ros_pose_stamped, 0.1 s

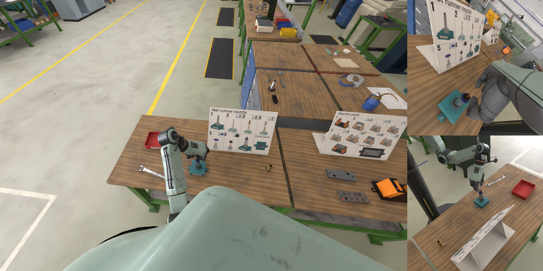R 303 -441 167, 0 0 -100, -78 -62 0, 15, tips 22 32 129, 23 80 130, 8 52 90, -13 48 80. Base. Head -62 52. Camera 65 -66 926, 29 -54 -79, -88 -47 0
pose: {position: {x: 0.3029, y: -0.4413, z: 0.1675}, orientation: {x: -0.900, y: 0.435, z: -0.001, w: 0.001}}
gripper: {position: 0.0150}
thumb: {thumb_x: 0.0220, thumb_y: 0.0321, thumb_z: 0.1287}
index: {index_x: 0.0233, index_y: 0.0800, index_z: 0.1304}
middle: {middle_x: 0.0078, middle_y: 0.0525, middle_z: 0.0896}
ring: {ring_x: -0.0132, ring_y: 0.0484, ring_z: 0.0799}
base: {forward: 0.0000, left: 0.0000, turn_left: 0.000}
head: {pan: -1.083, tilt: 0.906}

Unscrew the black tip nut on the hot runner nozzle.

pose: {position: {x: 0.3029, y: -0.4415, z: 0.1363}, orientation: {x: -0.870, y: 0.493, z: -0.001, w: 0.001}}
gripper: {position: 0.0157}
thumb: {thumb_x: 0.0224, thumb_y: 0.0313, thumb_z: 0.1284}
index: {index_x: 0.0235, index_y: 0.0794, index_z: 0.1303}
middle: {middle_x: 0.0078, middle_y: 0.0525, middle_z: 0.0897}
ring: {ring_x: -0.0132, ring_y: 0.0484, ring_z: 0.0800}
base: {forward: 0.0001, left: 0.0000, turn_left: 0.000}
